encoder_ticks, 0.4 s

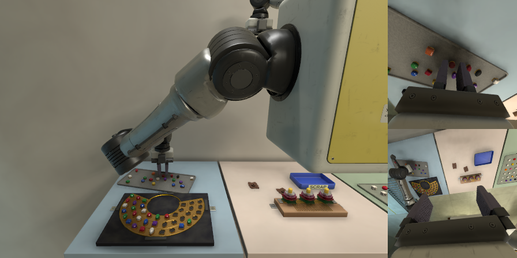R joints 124 4 -99 67 124 -97 63, 525 46 569, 0 0 -100, 0 -100 0, 94. L joints 28 46 -33 80 53 -86 17, 510 439 36, 1 0 -100, 6 -100 0, 21. Torso joints 420. Camera -340 317 456, 97 -2 -25, -2 -100 1
3458,2089,919,2808,3455,940,2761,94,2366,2577,1667,2954,2648,1075,2246,21,420

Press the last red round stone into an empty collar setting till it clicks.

3458,2089,919,2809,3455,940,2761,94,2364,2571,1661,2940,2644,1090,2224,21,420
